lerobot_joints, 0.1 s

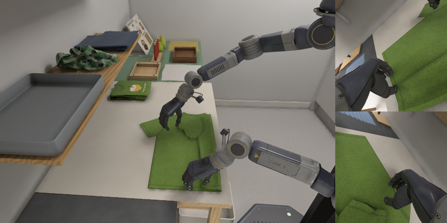R joints 43 65 -101 60 83 -32 -16, 611 -217 855, 0 0 -100, 86 51 0, 34, tips 15 22 125, 21 71 125, 4 71 125, -12 72 122, -28 74 109. L joints -17 9 -6 86 -14 -61 26, 496 71 830, 0 0 -100, -100 0 0, 34, tips 15 -22 124, 21 -71 126, 4 -72 125, -13 -71 122, -27 -72 109. Torso joints 672. Base. Camera 545 588 1505, 9 -81 -57, -100 -9 -2
{"right_j1.pos": 43.4, "right_j2.pos": 64.8, "right_j3.pos": -101.3, "right_j4.pos": 59.7, "right_j5.pos": 82.6, "right_j6.pos": -31.9, "right_j7.pos": -15.5, "right_grip.pos": 36, "right_thumb_x.pos": 14.9, "right_thumb_y.pos": 22.1, "right_thumb_z.pos": 124.6, "right_index_x.pos": 21.0, "right_index_y.pos": 71.4, "right_index_z.pos": 125.4, "right_middle_x.pos": 4.1, "right_middle_y.pos": 71.4, "right_middle_z.pos": 125.2, "right_ring_x.pos": -12.2, "right_ring_y.pos": 71.8, "right_ring_z.pos": 121.5, "right_little_x.pos": -27.8, "right_little_y.pos": 74.1, "right_little_z.pos": 109.3, "left_j1.pos": -17.1, "left_j2.pos": 9.1, "left_j3.pos": -5.9, "left_j4.pos": 85.8, "left_j5.pos": -14.3, "left_j6.pos": -61.0, "left_j7.pos": 26.1, "left_grip.pos": 36, "left_thumb_x.pos": 14.8, "left_thumb_y.pos": -22.3, "left_thumb_z.pos": 124.4, "left_index_x.pos": 20.9, "left_index_y.pos": -71.3, "left_index_z.pos": 125.6, "left_middle_x.pos": 4.3, "left_middle_y.pos": -71.7, "left_middle_z.pos": 125.4, "left_ring_x.pos": -12.5, "left_ring_y.pos": -70.9, "left_ring_z.pos": 121.5, "left_little_x.pos": -27.2, "left_little_y.pos": -72.3, "left_little_z.pos": 109.2, "t1.pos": 671.9, "forward.pos": 0.0, "left.pos": 0.0, "turn_left.pos": 0.0}

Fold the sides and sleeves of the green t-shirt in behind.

{"right_j1.pos": 42.2, "right_j2.pos": 65.3, "right_j3.pos": -99.9, "right_j4.pos": 57.9, "right_j5.pos": 84.4, "right_j6.pos": -33.3, "right_j7.pos": -17.3, "right_grip.pos": 34, "right_thumb_x.pos": 14.9, "right_thumb_y.pos": 23.3, "right_thumb_z.pos": 124.6, "right_index_x.pos": 20.5, "right_index_y.pos": 71.4, "right_index_z.pos": 125.4, "right_middle_x.pos": 4.1, "right_middle_y.pos": 70.8, "right_middle_z.pos": 125.2, "right_ring_x.pos": -12.2, "right_ring_y.pos": 71.3, "right_ring_z.pos": 121.5, "right_little_x.pos": -27.8, "right_little_y.pos": 73.1, "right_little_z.pos": 109.3, "left_j1.pos": -17.2, "left_j2.pos": 9.8, "left_j3.pos": -6.0, "left_j4.pos": 87.7, "left_j5.pos": -14.6, "left_j6.pos": -63.3, "left_j7.pos": 26.2, "left_grip.pos": 34, "left_thumb_x.pos": 14.8, "left_thumb_y.pos": -22.5, "left_thumb_z.pos": 124.4, "left_index_x.pos": 20.9, "left_index_y.pos": -71.6, "left_index_z.pos": 125.6, "left_middle_x.pos": 4.3, "left_middle_y.pos": -71.2, "left_middle_z.pos": 125.4, "left_ring_x.pos": -12.5, "left_ring_y.pos": -70.9, "left_ring_z.pos": 121.5, "left_little_x.pos": -27.1, "left_little_y.pos": -72.3, "left_little_z.pos": 109.2, "t1.pos": 671.9, "forward.pos": -0.1, "left.pos": 0.0, "turn_left.pos": 0.0}
